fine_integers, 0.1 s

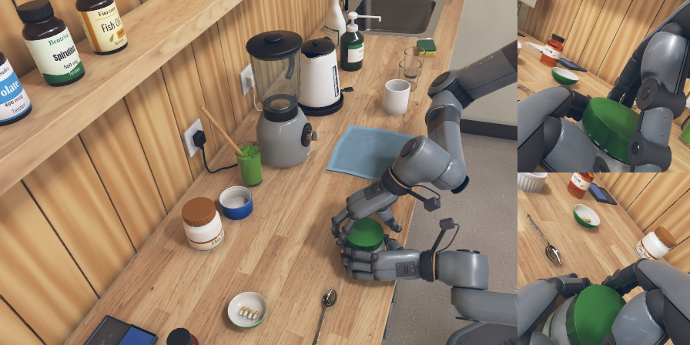R 548 -207 988, 0 -2 -100, 95 -31 0, 96, tips 15 -26 116, 29 105 124, 6 106 125, -13 40 67. L 553 -206 949, 18 -91 -39, -98 -13 -15, 87, tips 20 11 122, 28 -93 125, 6 -93 126, -16 -90 120. Camera 905 314 1721, -19 -74 -65, -93 34 -11
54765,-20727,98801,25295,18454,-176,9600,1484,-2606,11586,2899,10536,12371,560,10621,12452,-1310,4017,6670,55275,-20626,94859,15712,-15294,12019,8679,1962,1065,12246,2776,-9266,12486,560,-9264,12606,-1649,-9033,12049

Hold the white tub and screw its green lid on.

54861,-20738,98900,22721,21687,-42,9600,1653,-1456,12060,2846,10500,12350,560,10480,12451,-1313,3998,6631,55332,-20650,94746,15708,-15320,11851,7157,1961,-3249,12552,2578,-6901,12408,560,-6614,12096,-1649,-8327,12052
